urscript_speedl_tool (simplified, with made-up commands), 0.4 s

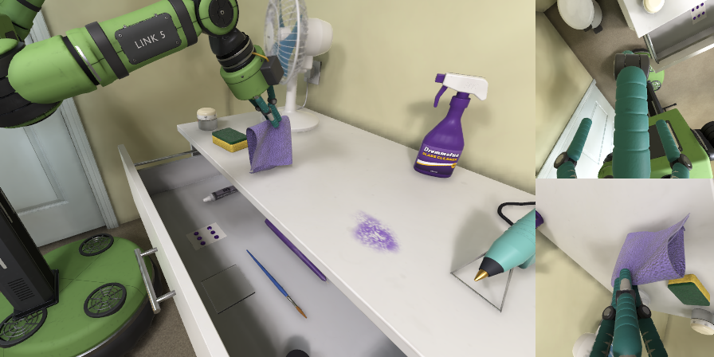R 18 180 533, 44 83 35, -72 56 -42, 4. L -350 -46 890, 0 100 0, 56 0 -83, 102. Camera 515, 1 52 85, 100 -3 0

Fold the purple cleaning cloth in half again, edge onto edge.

right: speedl(in_tool([-0.131, -0.038, -0.011, 0.03, -0.08, 0.40]), a=5)
right: rq_move(254)
left: speedl(in_tool([0.000, 0.000, 0.000, 0.00, 0.00, 0.00]), a=5)
left: rq_move(0)
